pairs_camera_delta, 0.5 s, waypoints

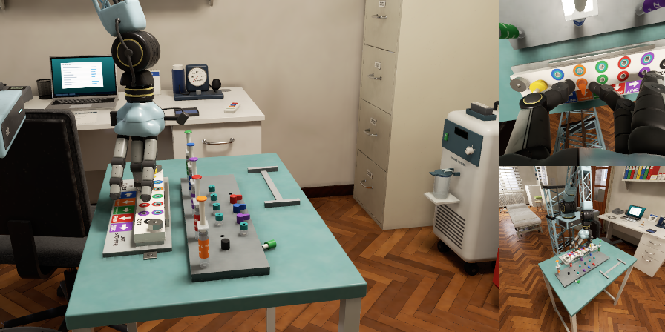R -231 29 1122, 0 96 29, -5 29 -96, 23, tips 0 -24 176, 30 113 167, 0 22 178, -30 119 161. Camera 466, -1 -94 -34

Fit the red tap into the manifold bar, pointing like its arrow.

position x=+22 y=-63 z=-27 grip=+1 thumb thumb_x=+0 thumb_y=-1 thumb_z=+0 index index_x=+0 index_y=+12 index_z=-10 middle middle_x=+0 middle_y=+0 middle_z=+0 ring ring_x=+0 ring_y=+6 ring_z=-5
